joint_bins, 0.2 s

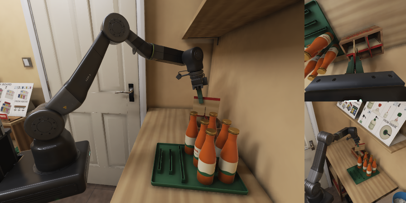R joints -6 47 53 -11 70 48, 736 -35 209, 20 -16 -97, 64 77 0, 3. Torso joints 463. Base. Camera 281 -590 414, 31 90 -29, 94 -33 -1

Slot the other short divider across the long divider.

132 130 125 133 122 96 0 128 128 128 128
